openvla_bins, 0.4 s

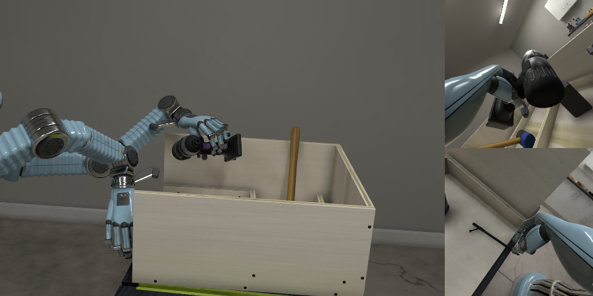R -244 268 1580, 2 86 50, 9 50 -86, 12, tips 16 75 126, 25 103 127, 7 103 127, -11 104 123, -27 106 106. L -35 11 1747, 33 94 -6, -53 24 81, 50, tips 16 -49 128, 24 -111 128, 7 -119 128, -12 -125 123, -27 -120 107. Camera 766, 6 -96 -28

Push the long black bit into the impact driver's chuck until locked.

128 128 128 128 128 128 11 128 126 128 128 124 128 128 124 128 128 124 128 128 124 128 128 128 128 128 128 128 83 128 128 128 128 128 128 128 128 128 129 128 128 128 128 128
